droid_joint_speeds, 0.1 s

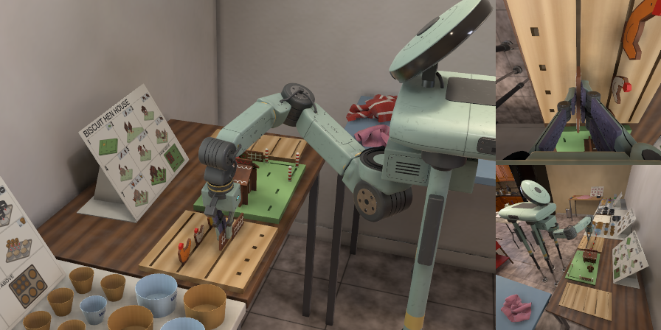R joints 37 113 -82 117 -67 96 -9, 599 136 70, 0 -17 -98, 100 -1 0, 6. Torso joints 556. Base. Camera 116 1370 926, 29 -85 -45, -95 -33 1

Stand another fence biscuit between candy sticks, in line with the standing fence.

[0.30, 0.18, 0.43, -0.09, 0.31, 0.30, -0.21, 0.93, -0.001, 0.000, 0.000, 0.00]
